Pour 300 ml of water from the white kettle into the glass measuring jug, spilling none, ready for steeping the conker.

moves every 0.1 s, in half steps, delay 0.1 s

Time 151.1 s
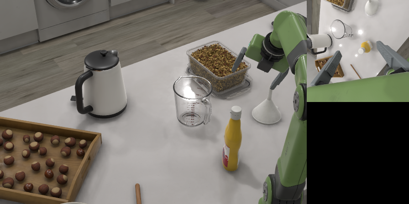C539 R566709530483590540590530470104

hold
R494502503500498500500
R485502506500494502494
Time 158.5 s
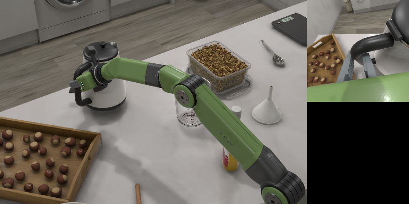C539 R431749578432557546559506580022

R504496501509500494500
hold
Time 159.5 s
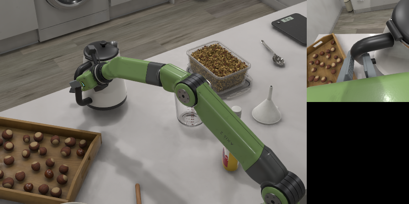C539 R432747577432557545558506581022

R546446460500496502500
R557444452498498502500
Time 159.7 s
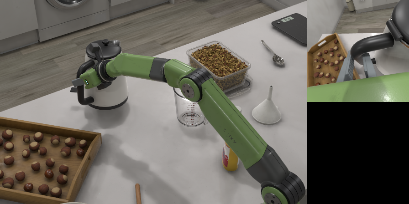C539 R435743573430557543557509582022

R568442447495502505500
R574444444493504505500
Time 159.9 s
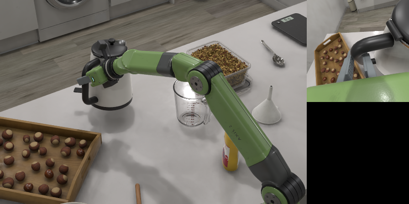C539 R441738568428557540556514581022

R576448441489504508500
R576450443487506508500
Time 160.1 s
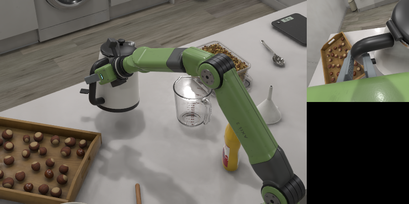C539 R446735564427556539557519580022

R577456449485508510500
R576456453484510515500
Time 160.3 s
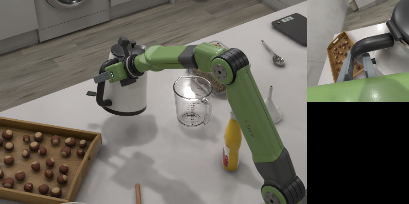C539 R455729557425556536558529576022

R571462464484510517500
R566466469484512517500
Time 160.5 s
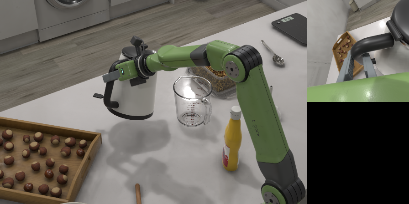C539 R463726553423553535559539571022

R561472476484514517500
R556472481485516519500
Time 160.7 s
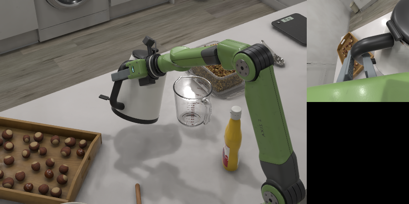C539 R469723550421550535559548565022

R549476488487514518500
R543480493488512516500
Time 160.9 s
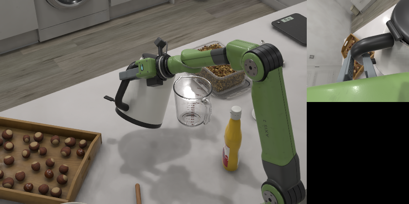C539 R473721548420548535559555559022

R536484496490512512500
R528486498493510509500
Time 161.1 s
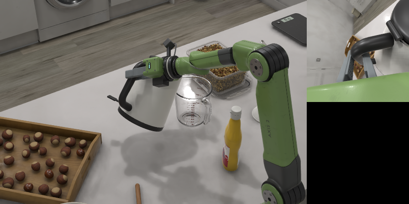C539 R478720548418543537557564552022

R520488499497508507500
R512490498501504504500
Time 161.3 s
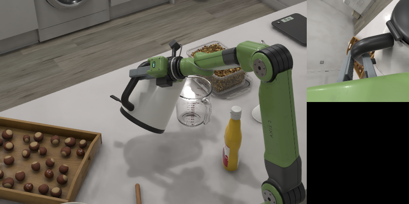C539 R481719547418542538556567548022

R508494499498502500500
hold
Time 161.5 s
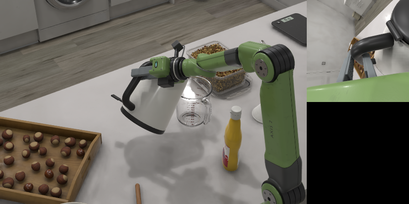C539 R482718547418541539556569546022

R502494500500500500500
R500494500
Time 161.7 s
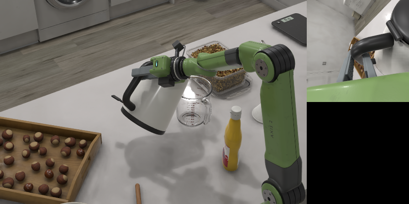C539 R482718547417541539556569545022

hold
R505492503498500502500
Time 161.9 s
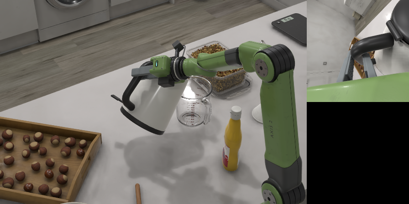C539 R482718547417541539555570545022

R511482508491500509500
R517476516488500516500
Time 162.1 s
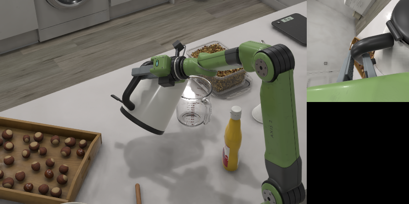C539 R482718548416540538554572544022

R519474519488500516500
R520474521489500518500
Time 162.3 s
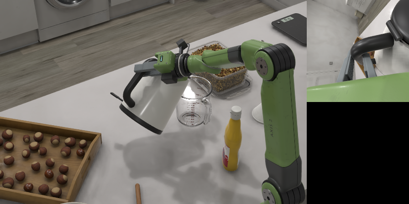C539 R483716549414537536550576540022

R520472521487500518500
R522474521487502518500
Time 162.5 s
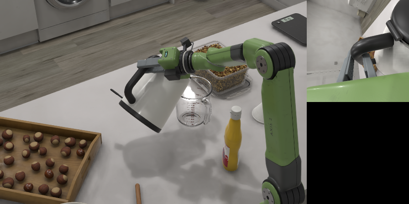C539 R486713551411532533544583536022

R524474521486502516500
R524476521486502516500
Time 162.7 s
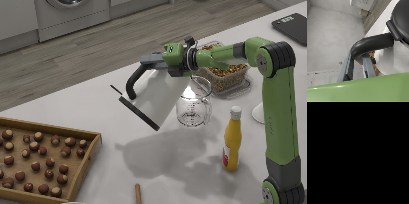C539 R487712553410529532540586533022

R521476519487500518500
R521478517489500518500
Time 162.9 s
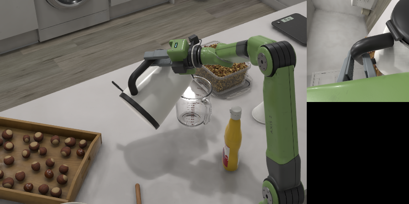C539 R490709555408525531534590527022

R521478517488500516500
R521480515490500514500
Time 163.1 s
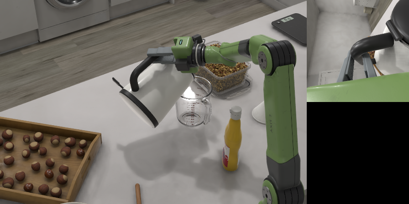C539 R492708557407521530528593523022

R519482515490502516500
R514484514490502514500
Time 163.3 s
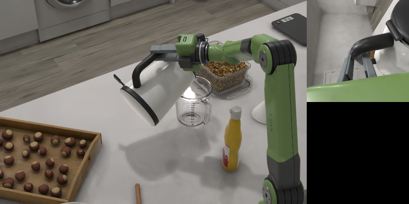C539 R494706558406518529524595520022

R512486512490500512500
R511488508491500509500
